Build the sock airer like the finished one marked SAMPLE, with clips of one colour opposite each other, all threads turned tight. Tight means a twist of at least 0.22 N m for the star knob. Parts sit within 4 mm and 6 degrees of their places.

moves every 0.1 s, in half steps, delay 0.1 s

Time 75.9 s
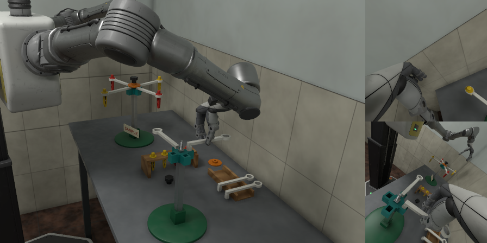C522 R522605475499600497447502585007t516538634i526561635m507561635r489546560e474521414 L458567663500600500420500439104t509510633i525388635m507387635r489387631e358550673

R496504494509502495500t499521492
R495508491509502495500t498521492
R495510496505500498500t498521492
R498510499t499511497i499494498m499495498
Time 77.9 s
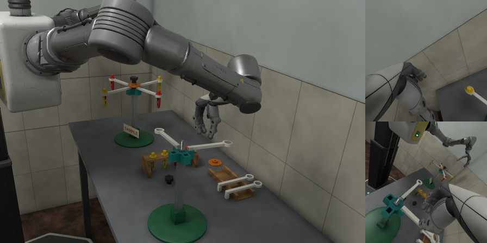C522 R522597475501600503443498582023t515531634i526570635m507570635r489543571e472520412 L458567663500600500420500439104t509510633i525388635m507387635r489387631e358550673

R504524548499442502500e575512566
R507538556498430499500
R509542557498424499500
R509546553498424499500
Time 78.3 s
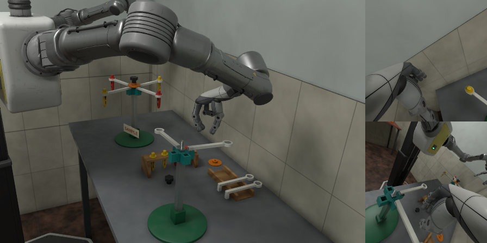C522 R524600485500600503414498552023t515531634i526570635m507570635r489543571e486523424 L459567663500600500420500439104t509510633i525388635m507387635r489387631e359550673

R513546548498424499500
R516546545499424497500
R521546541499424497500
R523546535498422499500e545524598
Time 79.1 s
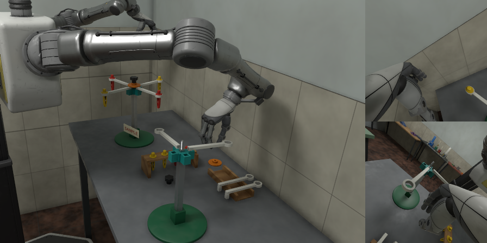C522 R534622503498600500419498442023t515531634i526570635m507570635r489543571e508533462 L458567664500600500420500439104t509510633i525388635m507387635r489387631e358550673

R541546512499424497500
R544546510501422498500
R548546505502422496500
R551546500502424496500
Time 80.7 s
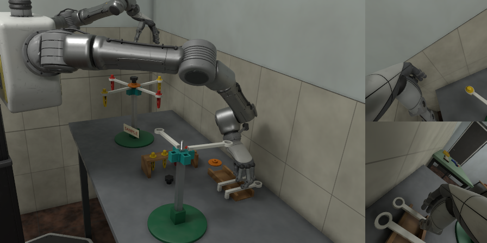C522 R561659505500600500544500410023t515531634i526570635m507570635r489543571e512548479 L458567664500600500420500439104t509510633i525388635m507387635r489387631e358550674

hold
hold
R499498497
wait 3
R497510501
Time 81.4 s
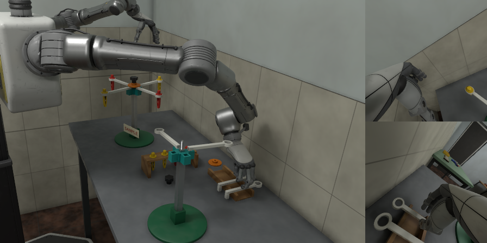C522 R561659505500600500544500410023t515531634i526570635m507570635r489543571e512548479 L458567664500600500420500439104t509510633i525388635m507387635r489387631e358550673

R496522500
R496526498
R498522499i500499500m500498500
R498514499t501504501i500495500m500495500
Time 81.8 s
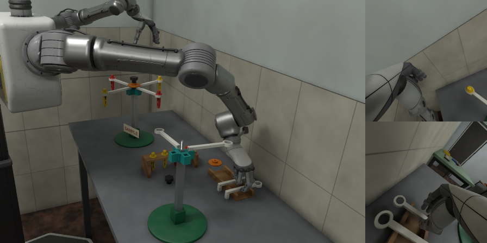C522 R561663505500600500544500410023t515531634i526570635m507570635r489543571e512551480 L458567664500600500420500439104t509510633i525388635m507387635r489387631e358550673

R498506499m500495500
Rt501504500i500495500m500495500
Rt501505500i500495500m500495500
R497498501t501505500i500495500m500495500
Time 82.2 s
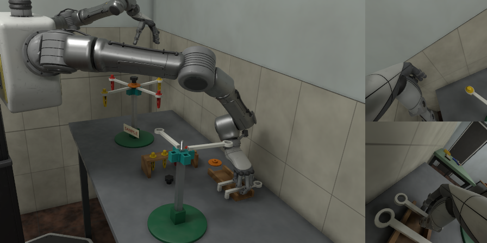C522 R561666504500600500544500410014t516535635i526565635m507565635r489543571e512553481 L458567664500600500420500439104t509510633i525388635m507387635r489387631e358550674

Rt500502500i500495500m500494500
Rt500505498i499498499m499497498
Rt501514495i498494497m499494496r500501498
R498484499t503523491i498492496m499492495r500500497
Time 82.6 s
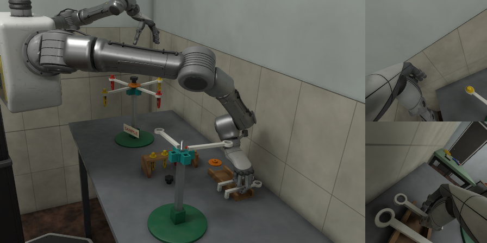C522 R561666505500600500544500410009t516536635i526561636m507561636r489543571e512553481 L458567664500600500420500439104t509510633i525388635m507387635r489387631e358550673

R498456499t502523491i498490496m499490495r500500497e501468498
R496422498t502522492i498489496r500500497
R496394498t502521492r500500497
R495378497500502500500t502521492r500500497
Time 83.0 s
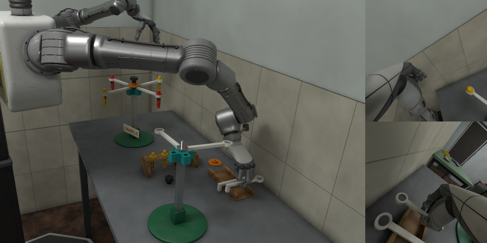C522 R561657505500600500544500410007t517539634i526562635m506561635r489544567e512546478 L458567664500600500420500439104t509510633i525388635m507387635r489387631e358549674

R492370498501504503500t502522492r500501497
R488368497501506503500t502522492r500501497
R485368495499508502500t501522492r500501497
R475370493500512504500t501521492
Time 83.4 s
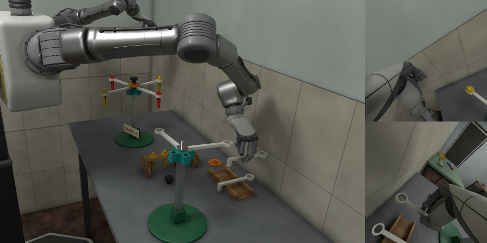C522 R560630504500600501542501409006t517539634i526562635m506561635r489545563e509529469 L458567664500600500420500439104t509510633i525388635m507387635r489387631e358549674

R463378489500516504500t501521492r500501498e476440471
R450400485502524505500t501521492
R436432481503532508500t501521492r500502499
R421460470504542511500t501521492
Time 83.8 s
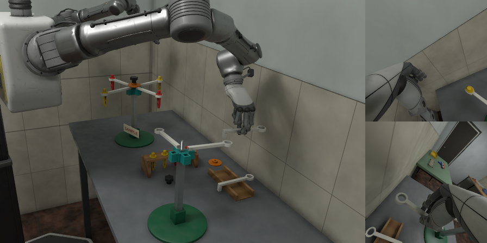C522 R552605502498600502531503405007t517539634i526562635m506561635r489546561e503516460 L458567664500600500420500439104t509510633i525388635m507387635r489387631e358550673

R407474454506554511500t501521492
R402478436508564511500t501521492
R404478417510572511500t501521492
R414476400512576512500t501521492
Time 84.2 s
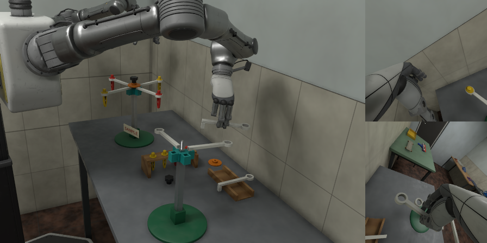C522 R533598493494599509492509401007t517539634i526562635m506561635r489547560e497514446 L458567664500600500420500439104t509510633i525388635m507387635r489387631e358550673

R429476387515576509500t500521492
R446476380514572507500t500521492
R459478375515570505500t500521492
R470482384514562504500t500521492
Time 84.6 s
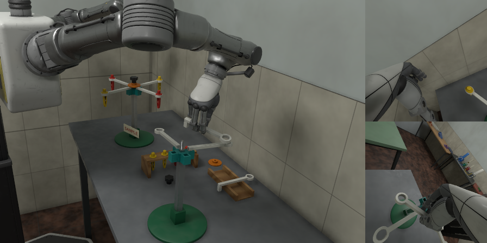C522 R518593470498597522441517421007t517539634i526562635m506561635r489547560e480518420 L458567663500600500420500439104t509510633i525388635m507387635r489387631e358550674

R480484400510552502500t500521492
R489502424506538501500t500521492e450522461
R495532449503526499500t500521492e473518478
R497550470501516498500t500521492
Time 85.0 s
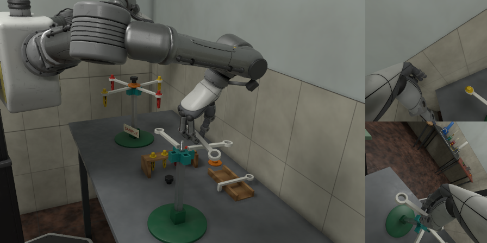C522 R514591449507595530415522451007t517539634i526562635m506561635r489547560e462522405 L458567663500600500420500439104t509510633i525388635m507387635r489387631e358550673

R496550485t500521492
R497536496500502500500t500521492
R497516501t499521492
Rt499521492
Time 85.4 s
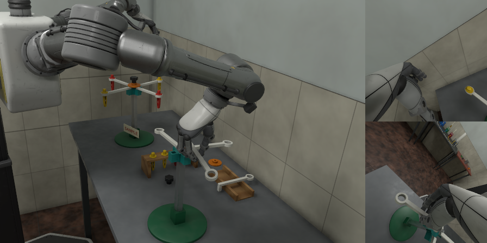C522 R515602445509595530412522458007t517539634i526562635m506561635r489547560e461523404 L458567663500600500420500439104t509510633i525388635m507387635r489387631e358550673

Rt499521492
Rt499521492
Rt499521492
Rt499521492
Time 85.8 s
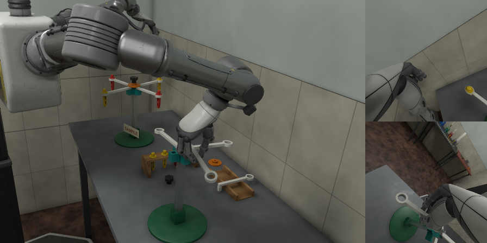C522 R514602445509595530412522458007t517539634i526562635m506561635r489547560e461523404 L458567663500600500420500439104t509510633i525388635m507387635r489387631e358550673

Rt499521492
Rt499521492
Rt499521492
R495498502t499521492
Rt498521492
Rt498521492
Rt498521492i497488495m500491496
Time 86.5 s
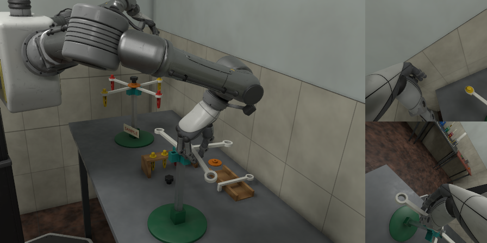C522 R514602445509595530412522458007t517538634i526562635m506561635r489547560e461523404 L458567663500600500420500439104t509510633i525388635m507387635r489387631e358550673

R497496501500498500500t498521492
R497496501496494505500t498521492
R497498501491492509500t498521492
R498506504492494507500t498521492
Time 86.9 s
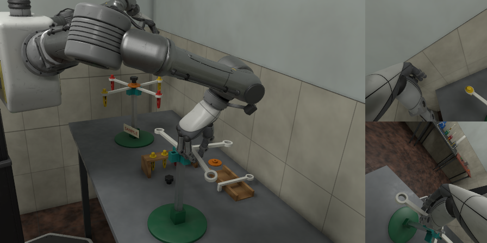C522 R514602445506596529413519455007t517538634i525561635m507561635r489547560e462523405 L458567663500600500420500439104t509510633i525388635m507387635r489387631e358550673

R497512501t498521492
R496514498t498521492
R495512497t497521492
R495506496t497521492
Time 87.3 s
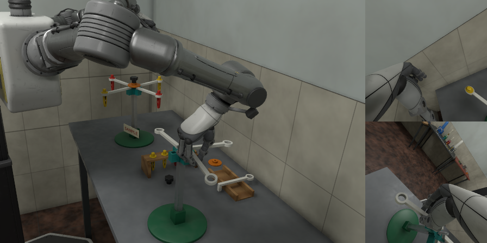C522 R514605445503596526413516453007t517538634i525561635m507561635r489547560e466522407 L458567663500600500420500439104t509510633i525388635m507387635r489387631e358550673

R495500496t497521492
R495498496497500501500t497521492
R495496496492500503500t497521492
R497492501480500506500t497521492
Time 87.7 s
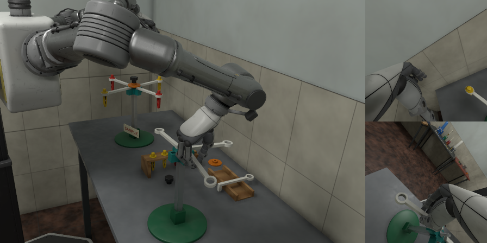C522 R514606444503597525413514453007t517538634i525561635m507561635r489547560e466522407 L458567663500600500420500439104t509510633i525388635m507387635r489387631e358550673

R500488509469500510500t497521492
R502490514464500510500t497521492
R503492517467500509500t497521492
R501494512480498506500t496521492
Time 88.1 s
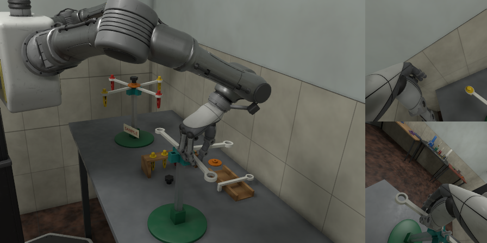C522 R514604445496600503413498451007t517538634i525561635m507561635r489547560e474520413 L458567664500600500420500439104t509510633i525388635m507387635r489387631e358550673

R497496505492500503500t496521492
Rt496521492i499489496
R494498499500500500500t496521492
Rt496521492
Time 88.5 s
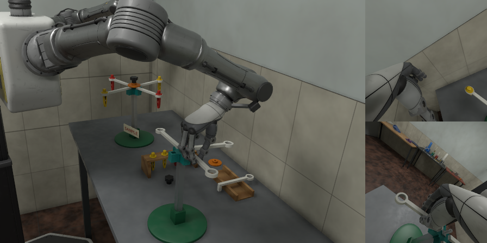C522 R514604445494600496413493452007t517538634i526561635m507561635r489547560e478520417 L458567663500600500420500439104t509510633i525388635m507387635r489387631e358550673

Rt496521492
R499498502t496521492
R500502500498498504500t496521492
R500508500497496507500t496521492
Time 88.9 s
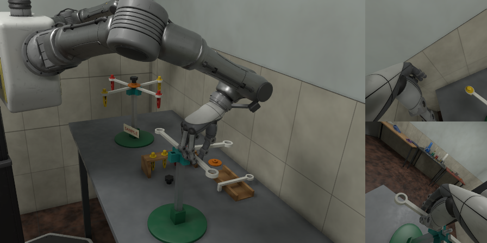C522 R514604446494600496413493451007t517538634i526561635m507561635r489547560e478520417 L458567664500600500420500439104t509510633i525388635m507387635r489387631e358550673

R501512503498494504500t496521492
R501512503500494500500t496516494i498492497m499493497
R499508502501494498500t499505498i499497499m500498499
Rt500499500i500501500m500501500
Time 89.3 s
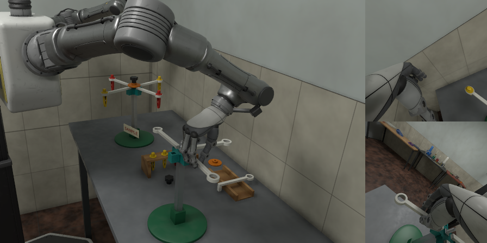C522 R515607446491599495415490448007t517538634i526562635m507561635r489547560e481520420 L458567664500600500420500439104t509510633i525388635m507387635r489387631e358550673

R496500500501498498500
Rm500501500
Rt500499500i500501500m500501500
Rt500497500i500503500m500503500
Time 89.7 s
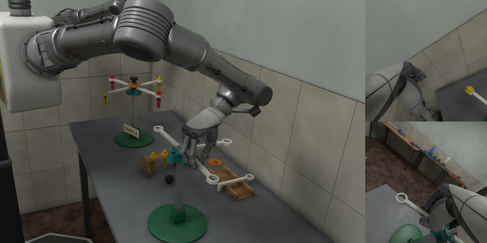C522 R515608446492600495416491447011t516536634i526564636m507563635r489547560e481520420 L458567663500600500420500439104t509510633i525388635m507387635r489387631e358550673

R498498499t499494500i500507500m500507500r500498503
Ri500505500m500506500r500497507
Rt500498500r500497507
R497496501503500499500r500499506
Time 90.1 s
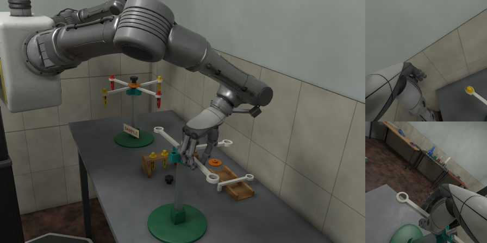C522 R515608446492600495416491447022t515531634i526569636m507569635r489544565e481520420 L458567663500600500420500439104t509510633i525388635m507387635r489387631e358550673

R498494499507508499500i499500500r500500504
R499492497512514499500r500500503
R497494496510510498500
hold
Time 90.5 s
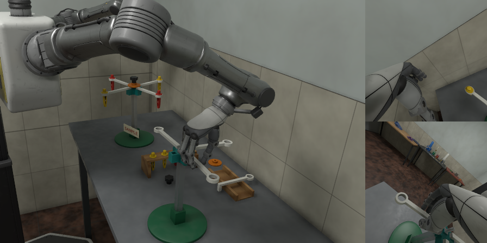C522 R515607446492600502413494452022t515531634i525569636m507570635r489544571e479520418 L458567663500600500420500439104t509510633i525388635m507387635r489387631e358550673

hold
Rt500501500i500498500m500498500
Rt501504500i500495500m500495500
Ri500495500m500495500
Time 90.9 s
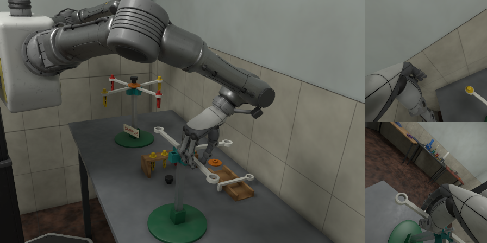C522 R515607446493600502412495452020t516532634i525568636m507569635r489544571e479521417 L458567664500600500420500439104t509510633i525388635m507387635r489387631e358550673

Rt501504500i500494500m500495500
Rt501503500i500494500m500495500
Rt501503500i500494500m500495500
Rt500499500i500499499m500494499
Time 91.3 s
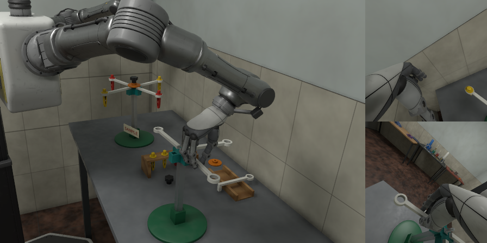C522 R515607445493600502412495452010t516536634i526562636m507562636r489544571e479521417 L458567663500600500420500439104t509510633i525388635m507387635r489387631e358550673

Rt501508498i499496498m499497498
Rt502517494i498493497m499494496r500500497
Rt503525491i498490496m499492495
Rt502522492i498489496m500491495r500500497
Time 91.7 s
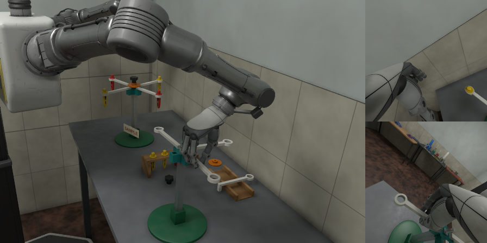C522 R515607446493600502412495452007t516537634i525561635m507561635r489544569e479521417 L458567663500600500420500439104t509510633i525388635m507387635r489387631e358550673

Rt502521492r500500497
R497496501t502521492m499490495r500500497
Rt502521492r500500497
Rt502521492r500501497
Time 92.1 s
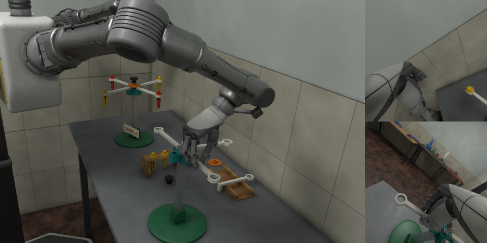C522 R515607446493600502412495452007t517538634i526560635m507561635r489544565e479521417 L458567663500600500420500439104t509510633i525388635m507387635r489387631e358550673

Rt502521492r500501497
Rt502521492r500501497
R496500500496496498500t501521492
R495500502492492494500t501516495i498491497m500493497r500501499
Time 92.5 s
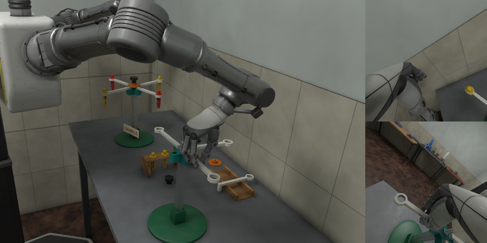C522 R515607445493600502413495452007t517538634i526561635m506561635r489545561e479520417 L458567663500600500420500439104t509510633i525388635m507387635r489387631e358550673

R494500504t500505499i499497499m500498499r500500501
R495500502497498496500t500499500i500500499m500501500
Ri500501500
Rm500501500
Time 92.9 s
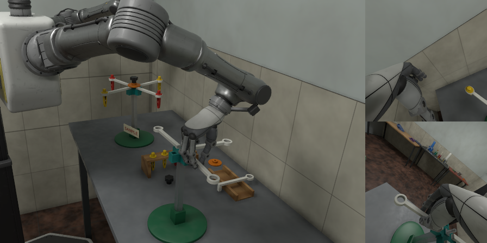C522 R515607446496600498414496449010t516536634i526562635m507562635r489545562e479520418 L458567664500600500420500439104t509510633i525388635m507387635r489387631e358550673

Rt500500499i500501500m500501500
Rt500497500i500503500m500503500
R496498500t499494500i500508500m500507500r500499503
Ri500507500m500506500r500499506
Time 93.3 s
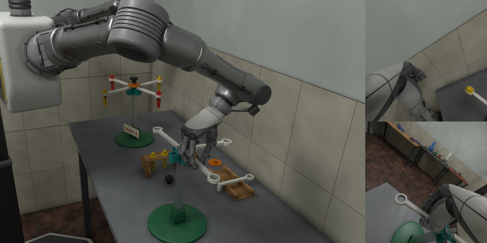C522 R515607446496600498414496449014t516534634i526565636m507564635r489545562e479520418 L458567663500600500420500439104t509510633i525388635m507387635r489387631e358550673

Rt500498500i500504499r500499506
Ri500501500r500499505
R497494501m500501500r500500503
R499470502500498500500r500500502
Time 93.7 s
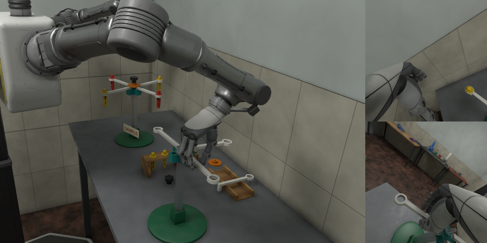C522 R515607446496600498414496449023t515531634i526570636m507570635r489543570e479520418 L458567663500600500420500439104t509510633i525388635m507387635r489387631e358550673

R502444505500496500500
R510434522500488500500
R522440543500476500500
R539464573501458498500
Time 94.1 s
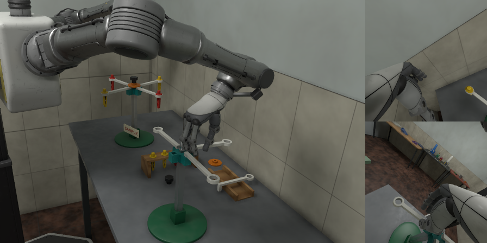C522 R517596449496600498418496443023t515531634i526570636m507570635r489543571e477519417 L458567663500600500420500439104t509510633i525388635m507387635r489387631e358550673

R550492596501442498500
R557506609501434498500
R559512614501432498500
R559514614502432496500e560492603
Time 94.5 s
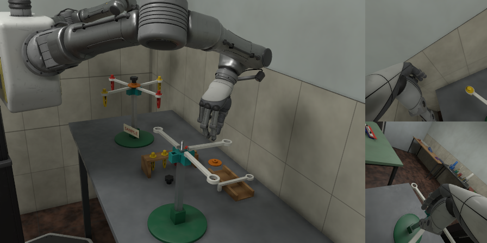C522 R529595470498600498450497414023t515531634i526570636m507570635r489543571e490517431 L459567664500600500420500439104t509510633i525388635m507387635r489387631e358550673

R558516611504430497500e552494602
R557526609504432497500e545502598
R555544605504436497500
R551566594504442497500
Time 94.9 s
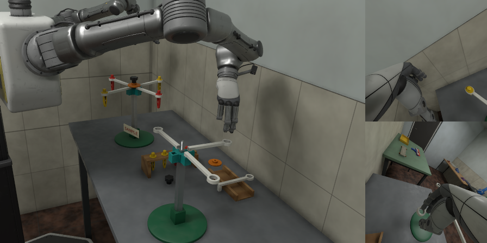C522 R543601494499600498499498400023t515531634i526570636m507570635r489543571e501516452 L458567664500600500420500439104t509510633i525388635m507387635r489387631e358550673

R544584580504450497500
R535602563503458499500
R528616548503468499500
R520622533504478497500
